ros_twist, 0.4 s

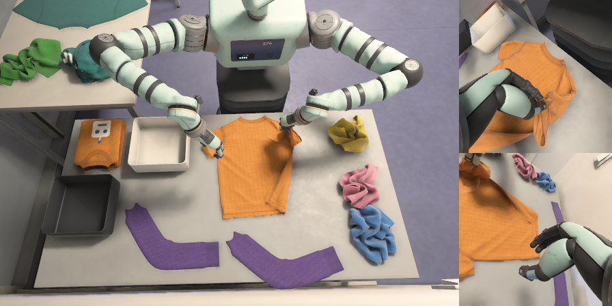R 493 -172 974, -10 -14 -98, 56 81 -17, 36, tips 12 15 104, 18 64 105, 3 64 106. L 352 121 855, -17 25 -95, 1 97 25, 0, tips 14 -35 103, 17 -47 105, 3 -45 104. Base. Camera 897 -98 1797, -42 -2 -91, 3 100 -3

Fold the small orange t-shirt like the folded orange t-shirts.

right_twist: {linear: {x: 0.000, y: 0.000, z: 0.000}, angular: {x: 0.00, y: 0.00, z: 0.00}}
right_gripper: {position: 0.036}
right_thumb: {thumb_x: 0.000, thumb_y: 0.000, thumb_z: 0.000}
right_index: {index_x: 0.000, index_y: 0.000, index_z: 0.000}
right_middle: {middle_x: 0.000, middle_y: 0.000, middle_z: 0.000}
left_twist: {linear: {x: 0.010, y: -0.085, z: -0.012}, angular: {x: 0.15, y: -0.07, z: -0.02}}
left_gripper: {position: 0.000}
left_thumb: {thumb_x: 0.000, thumb_y: 0.000, thumb_z: 0.000}
left_index: {index_x: 0.000, index_y: 0.000, index_z: 0.000}
left_middle: {middle_x: 0.000, middle_y: 0.000, middle_z: 0.000}
cmd_vel: {linear: {x: 0.000, y: 0.000}, angular: {z: 0.000}}
